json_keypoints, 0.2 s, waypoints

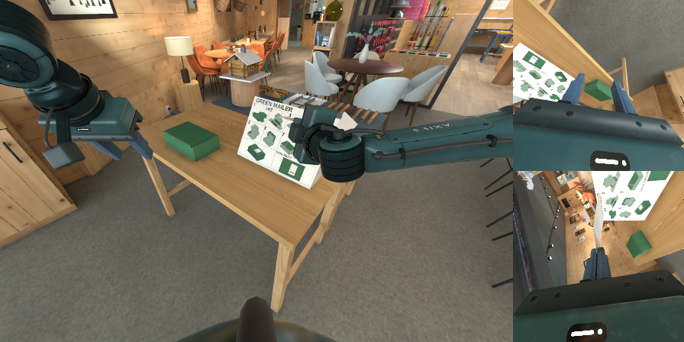R 563 -100 376, 97 13 -19, -21 16 -96, 0. L 435 242 375, 44 0 -90, -1 100 0, 50. Base. Head 0 39. Camera 115 1 588, 78 0 -63, 0 -100 0
{"right": {"points": [445.9, -115.7, 399.2, 564.8, -101.9, 385.7, 560.5, -98.8, 366.2]}, "left": {"points": [382.2, 242.1, 482.7, 434.8, 277.4, 374.9, 435.3, 207.5, 374.9]}, "base": [0.0, 0.0, 0.000], "head": [0.000, 0.680]}

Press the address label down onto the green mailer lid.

{"right": {"points": [446.0, -116.1, 399.1, 565.0, -102.8, 385.5, 560.6, -99.6, 366.0]}, "left": {"points": [382.7, 240.3, 482.3, 435.9, 275.9, 374.9, 436.3, 205.9, 374.7]}, "base": [-10.3, 26.3, -0.044], "head": [-0.002, 0.680]}
